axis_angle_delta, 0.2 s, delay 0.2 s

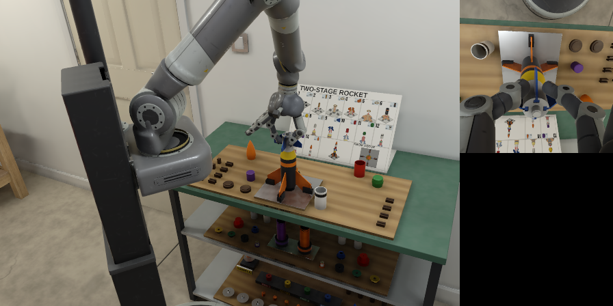R 473 139 244, -5 7 -100, -64 76 9, 16, tips 0 -21 175, 30 121 160, 0 19 178, -30 123 159. Base. Camera -65 -970 912, 26 83 -50, 94 -34 -9

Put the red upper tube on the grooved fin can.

position: 4.6 -0.2 5.2; rotation: -0.75 -0.67 -0.03 0.6; gripper: 4.1; thumb: 0.0 -1.5 0.0; index: 0.0 0.4 -0.4; middle: 0.0 1.6 0.0; ring: 0.0 0.2 -0.2
base: 0.0 0.0 0.0
